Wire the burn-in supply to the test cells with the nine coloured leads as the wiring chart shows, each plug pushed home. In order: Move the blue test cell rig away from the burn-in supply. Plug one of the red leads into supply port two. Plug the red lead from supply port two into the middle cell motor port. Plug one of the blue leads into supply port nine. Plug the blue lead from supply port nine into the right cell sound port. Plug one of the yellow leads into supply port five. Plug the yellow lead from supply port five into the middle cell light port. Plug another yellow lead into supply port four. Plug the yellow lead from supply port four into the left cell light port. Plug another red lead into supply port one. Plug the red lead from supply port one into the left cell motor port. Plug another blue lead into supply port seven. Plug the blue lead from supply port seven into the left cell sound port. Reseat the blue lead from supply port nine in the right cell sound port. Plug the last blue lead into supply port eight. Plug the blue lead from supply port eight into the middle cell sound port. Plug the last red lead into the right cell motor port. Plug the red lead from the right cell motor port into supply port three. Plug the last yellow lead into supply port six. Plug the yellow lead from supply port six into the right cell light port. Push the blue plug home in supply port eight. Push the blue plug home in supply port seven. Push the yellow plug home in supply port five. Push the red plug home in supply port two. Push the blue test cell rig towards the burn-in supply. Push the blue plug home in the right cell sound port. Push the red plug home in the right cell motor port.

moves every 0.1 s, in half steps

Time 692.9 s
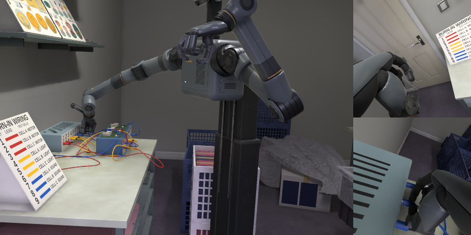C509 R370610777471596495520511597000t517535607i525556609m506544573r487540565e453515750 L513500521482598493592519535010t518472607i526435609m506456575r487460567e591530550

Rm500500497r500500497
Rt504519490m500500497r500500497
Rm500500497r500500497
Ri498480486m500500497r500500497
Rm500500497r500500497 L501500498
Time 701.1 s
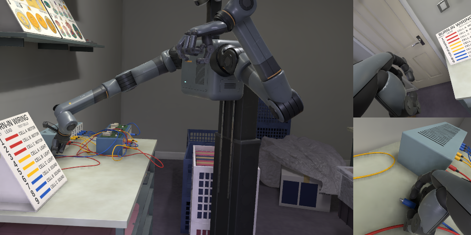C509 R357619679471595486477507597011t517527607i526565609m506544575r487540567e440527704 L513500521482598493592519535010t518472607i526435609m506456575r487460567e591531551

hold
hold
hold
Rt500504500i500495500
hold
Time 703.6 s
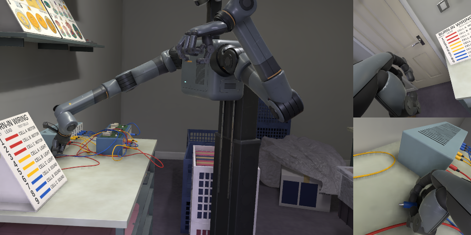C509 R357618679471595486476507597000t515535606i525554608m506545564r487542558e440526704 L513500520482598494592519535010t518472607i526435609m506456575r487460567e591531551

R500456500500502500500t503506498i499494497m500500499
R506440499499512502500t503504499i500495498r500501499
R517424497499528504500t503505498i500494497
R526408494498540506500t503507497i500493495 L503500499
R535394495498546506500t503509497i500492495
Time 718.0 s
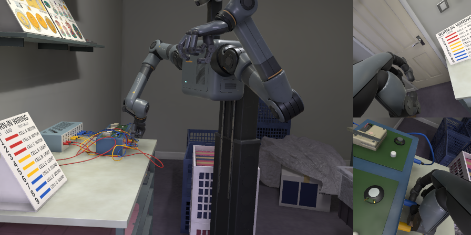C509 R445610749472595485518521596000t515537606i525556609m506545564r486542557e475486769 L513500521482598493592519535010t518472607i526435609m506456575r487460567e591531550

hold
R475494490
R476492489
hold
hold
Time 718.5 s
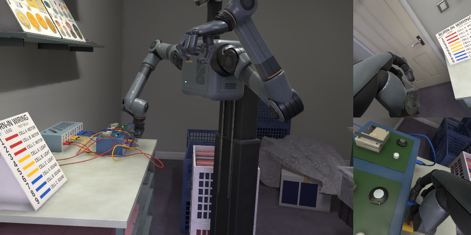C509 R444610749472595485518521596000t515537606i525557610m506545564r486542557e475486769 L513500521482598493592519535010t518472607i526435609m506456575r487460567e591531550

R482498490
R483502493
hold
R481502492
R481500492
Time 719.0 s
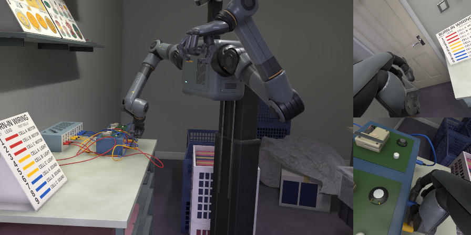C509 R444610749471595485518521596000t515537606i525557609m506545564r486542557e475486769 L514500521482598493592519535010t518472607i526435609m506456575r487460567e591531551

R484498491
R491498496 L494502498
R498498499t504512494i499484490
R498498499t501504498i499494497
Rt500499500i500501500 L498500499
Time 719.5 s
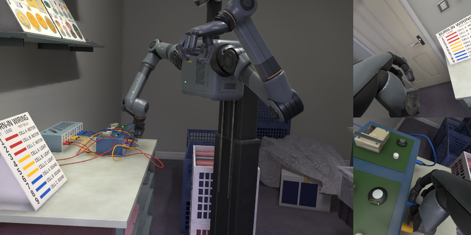C509 R444610749471594484517521596000t515537606i525557610m506545564r486542557e475485768 L513500520482598493592519535010t518472607i526435609m506456575r487460567e591531551

hold
R497500498t500498500i500502500
Rt500498500i500502500
Rt500497500i500502500
hold
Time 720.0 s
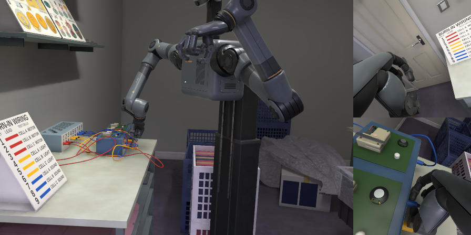C509 R443610749471594484517521596002t515534606i525560610m506545564r486542557e475485768 L513500521482598493592519535010t518472607i526435609m506456575r487460567e591531551

Rt500499500i500501500
hold
R500498500t500499500i500502499m500500502r500499502
R503484499t501495500i500504499m500499505r500499505
R507468500t502495501m500498507r500498506
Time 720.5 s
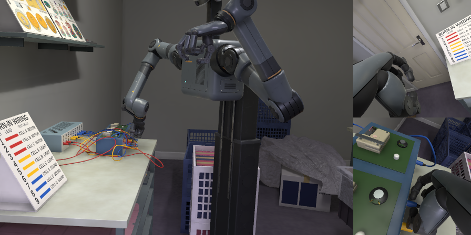C509 R444608749471594484517521596005t515532606i525563609m506545566r487541558e474483768 L513500521482598493592519535010t518472607i526435609m506456575r487460567e591531550

R529466500t502496501m500499507r500499506
R550472501m500500506r500499505
R558478501r500500504
R550482501m500500503
R530490501t501499500
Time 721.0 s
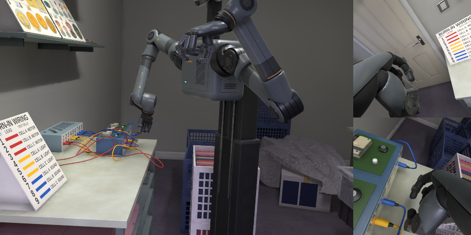C509 R456601749471594484517521596010t517528607i526565609m506544574r487540566e472472763 L513500521482598493592519535010t518472607i526435609m506456575r487460567e591531550

Rm500500501 L500500500
hold
hold
R498474499
R497446498
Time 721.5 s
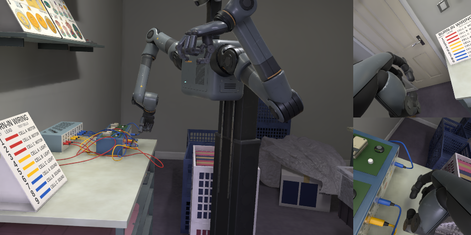C509 R457599749471594484517521596010t518527607i526565609m506544575r487540566e471469761 L513500521482598493592519535010t518472607i526435609m506456575r487460567e591531551

R496426492
R494418481503500502500
R483418457509502504500e504426435
R475422434514504505500e514456466
R468436420515502506500e514496512 L499498502
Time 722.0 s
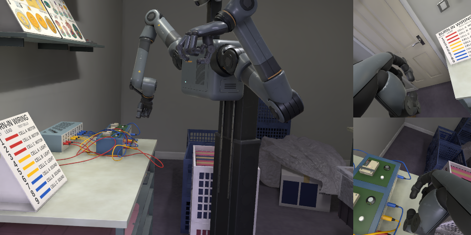C509 R453578741469595491518515597011t518527607i526565609m506544575r487540566e472448745 L513500520482598494592519535010t518472607i526435609m506456575r487460567e591531551

R465452413513500506500
R465470413509496504500
R464482417505492503500
R470490434501492503500
R476494450501494503500e514660575 L500500500
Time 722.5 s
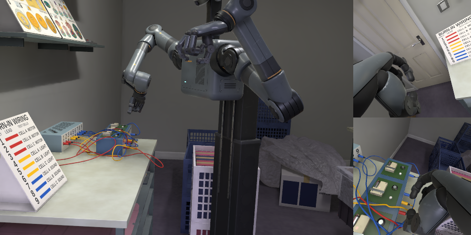C509 R444569719466594497512508599011t518527607i526565609m506544575r487540566e471470762 L513500520482598494592519535010t518472607i526435609m506456575r487460567e591530551

R478498454501494503500e509652550
R476500443498490503500
R469498428499488502500e466614479
R469496425501488503500e452584464 L499502497
R474496436501488503500e454550464
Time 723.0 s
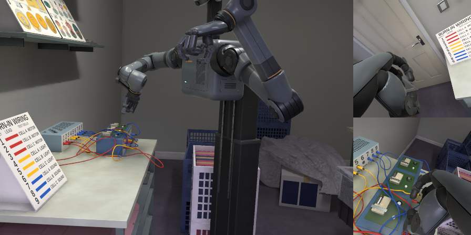C509 R437568703464593493503508600011t518527607i526565609m506544575r487540566e466503763 L513500521482598493592519535010t518472607i526435609m506456575r487460567e591531551

R485498461e470522477
R495498487499498502500
L501498503
R502500504
hold
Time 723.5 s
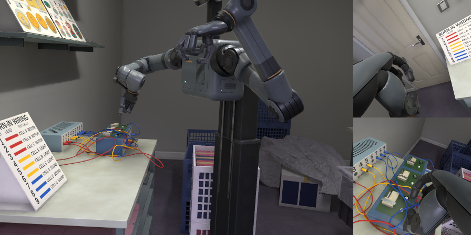C509 R435567699463593492500508600011t518527607i526565609m506544575r487540566e462506760 L513500521482598493592519535010t518472607i526435609m506456575r487460567e591530550

B500500506
B500500520
R501500498 L503500499 B500500539
L506500499 B500500554
R501498496 B500500560
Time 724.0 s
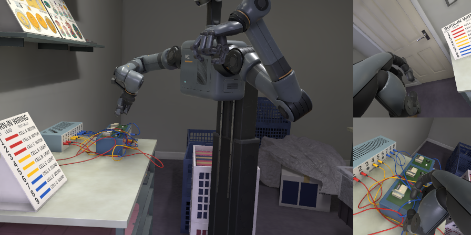C509 R432568687464593488490509599011t518527607i526565609m506544575r487540566e452506751 L527500518483598492588519544010t518472607i526435609m506456575r487460567e602531555

L504500498 B500500558
R500500500 B500500548
B500500532
B500500513
R499502504 L493498503
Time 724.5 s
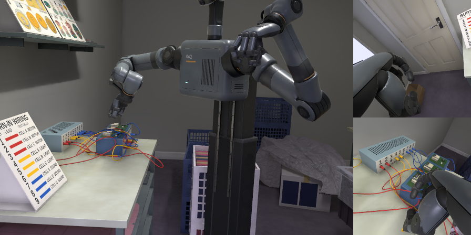C509 R430567668466593483475508596011t518527607i526565609m506544575r487540566e440507735 L551500516484598489580519557010t518472607i526435609m506456575r487460567e618531565

L494500501
R499500502
hold
hold
hold
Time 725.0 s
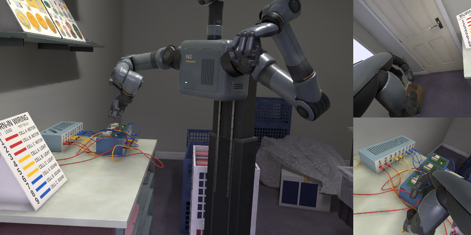C509 R430568669466593483475509597011t518527607i526565609m506544575r487540566e441506736 L549500516484598489580519557010t518472607i526435609m506456575r487460567e618531564

hold
R467504495500498500500e493482493
R433508488501496498500e488476492
R408514483501494498500
R390522480501492498500
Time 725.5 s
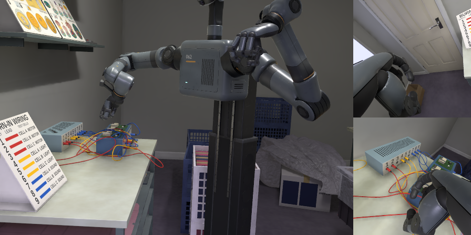C509 R417570667467593483473508596011t518527607i526565609m506544575r487540566e439504734 L549500516484598489580519557010t518472607i526435609m506456575r487460567e618531564

R383528480501492498500
R384532479501492498500
R387538478501492498500
R387544478501494498500
R391552479501494498500
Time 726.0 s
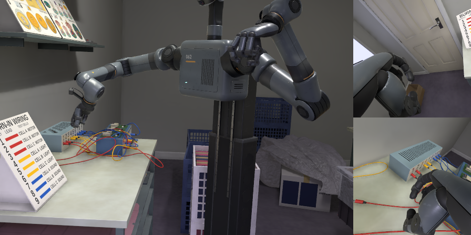C509 R386579661471594483467507594011t518527607i526565609m506544575r487540566e435511725 L549500516484598489580519557010t518472607i526435609m506456575r487460567e618531564

R397560478500492500500
R404570478500492500500
R414582480500494500500
R430592481
R446594483502496501500
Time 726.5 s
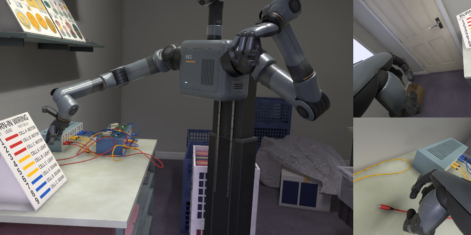C509 R360600655474595482463507592011t518527607i526565609m506544575r487540566e432523707 L549500516484598489580519557010t518472607i526435609m506456575r487460567e618531564

R467580487e501526435
R484556491e500512454
R493528495e500504478
R500510500e500502493
R502500501499500502500
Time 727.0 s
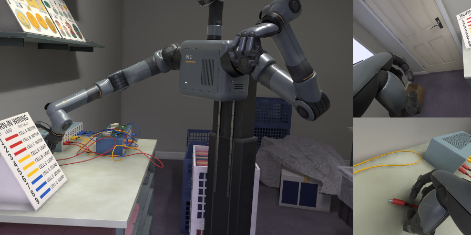C509 R355613653473595482461507592011t518527607i526565609m506544575r487540566e432526696 L549500516484598489580519557010t518472607i526435609m506456575r487460567e618531564

hold
hold
hold
hold
R499500502
hold
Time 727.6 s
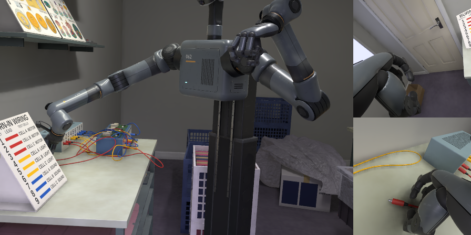C509 R355613653473595482461507592011t518527607i526565609m506544575r487540566e432526696 L549500516484598489580519557010t518472607i526435609m506456575r487460567e618531564

hold
hold
R485508497498498503500
R473516494494496508500
R475522495493498507500e500502476
R481522496497498505500e499500473
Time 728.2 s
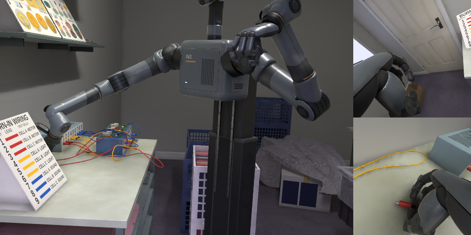C509 R351616652470593478460508591011t518527607i526565609m506544575r487540566e432527692 L549500516484598489580519557010t518472607i526435609m506456575r487460567e618531564

R489518498498498503500
R498516499
hold
hold
R500504500
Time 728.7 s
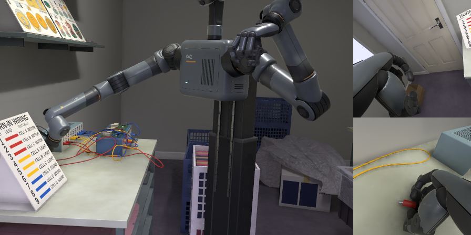C509 R349619652469592477459509591010t518527607i526565608m506544575r487540566e432528689 L549500516484598489580519557010t518472607i526435609m506456575r487460567e618531564

Rt500502501i500498501
Rt500504501i500496501
Ri500496500
Rt499503500i499495500
Rt499502500i499495500
Ri499495500
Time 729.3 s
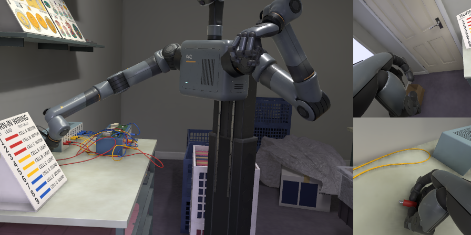C509 R349619651469592477459509591003t518532607i525558609m506544575r487540566e432528689 L549500516484598489580519557010t518472607i526435609m506456575r487460567e618531564

Rt500502500i500495500
Rt500500501i500499500
Rt500500499i500499499m500500499
Rt500502499i500498498m500500497r500500497
hold
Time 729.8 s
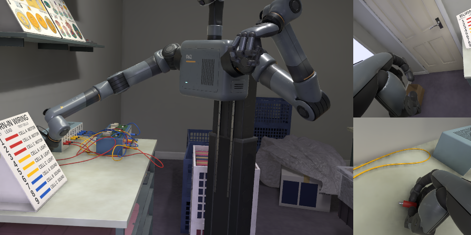C509 R349619651469592477459509591001t518532606i525556608m506544573r487540565e432528689 L549500516484598489580519557010t518472607i526435609m506456575r487460567e618531564

Rt500504500i500496499m500500497r500500497
Rt500503500m500500497r500500497
Rm500500497r500500497
Rm500500497
Rt500505499i500496498m500500497r500501497
